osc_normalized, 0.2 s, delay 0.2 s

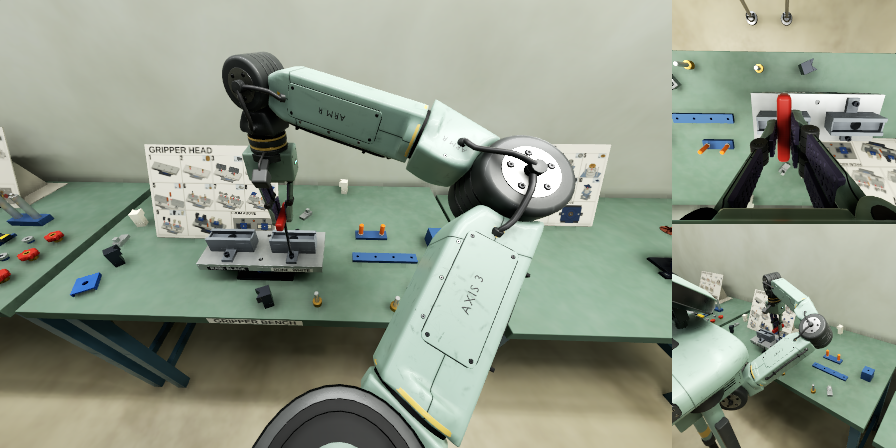R 623 128 235, 0 0 -100, 0 100 0, 15. Base. Head 1 41. Camera 241 2 538, 76 2 -65, 2 -100 0

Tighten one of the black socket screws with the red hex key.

[0.003, 0.000, -0.048, 0.000, 0.000, 0.000, 1.00, 0.000, 0.000, 0.000, 0.000, 0.000]
